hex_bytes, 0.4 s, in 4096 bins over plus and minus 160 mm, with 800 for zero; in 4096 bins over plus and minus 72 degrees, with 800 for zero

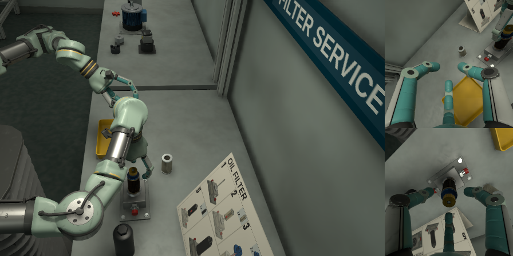R -114 769 606, -1 100 0, 82 1 58, 68, tips 0 -42 146, 36 21 147, -36 21 147. L -155 676 822, 75 64 -15, -19 0 -98, 41, tips 0 29 146, 25 -15 146, -25 -15 146. Base. Camera 931, 7 68 73, 100 -10 0

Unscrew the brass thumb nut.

805802810800800800AD78008908017767AE8008857B0800800800800800800800B50800800800800800800800800800800800800
